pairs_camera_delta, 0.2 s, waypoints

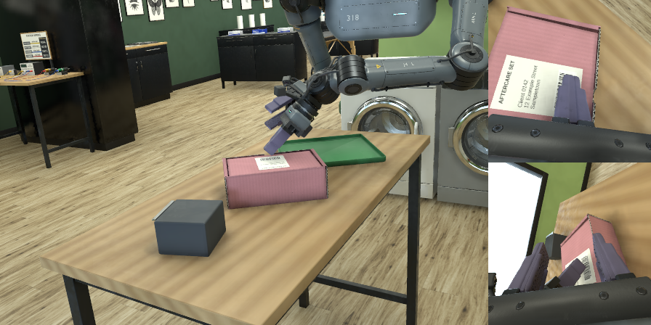R 74 -128 1323, -80 51 -33, 2 57 82, 60. L 69 -36 1259, -64 74 18, -8 -30 95, 0. Base. Camera 460, -9 -95 -30

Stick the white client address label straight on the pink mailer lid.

R: position x=+0 y=+0 z=-1 rotation rx=+0.0 ry=+0.0 rz=+0.0 | L: position x=+14 y=-34 z=-35 rotation rx=+0.8 ry=-0.5 rz=+1.3 grip=+40 | base forward=+0 left=+0 turn_left=+0.0
